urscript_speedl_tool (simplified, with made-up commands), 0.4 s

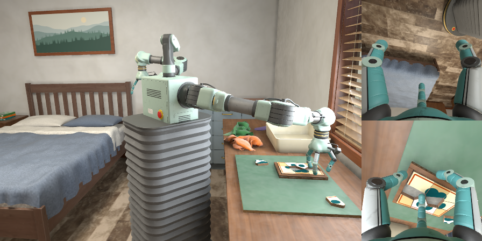R 609 526 1177, 0 100 1, -99 0 17, 68, tips 0 -42 147, 37 21 147, -36 21 147. L -273 261 1976, 0 100 0, 56 0 -83, 142, tips 0 82 147, 71 -41 147, -71 -41 147. Base. Camera 584, -1 23 97, 100 3 0

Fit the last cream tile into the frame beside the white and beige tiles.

right: speedl(in_tool([0.261, 0.015, -0.022, 0.00, 0.00, -0.74]), a=5)
right: rq_move(128)
right: set_thumb([0.000, 0.000, 0.000])
right: set_index([0.000, 0.000, 0.000])
right: set_middle([0.000, 0.000, 0.000])
left: speedl(in_tool([-0.001, 0.000, 0.000, 0.00, 0.00, 0.00]), a=5)
left: rq_move(0)
left: set_thumb([0.000, 0.000, 0.000])
left: set_index([0.000, 0.000, 0.000])
left: set_middle([0.000, 0.000, 0.000])
set_base([0.000, 0.000, 0.000])
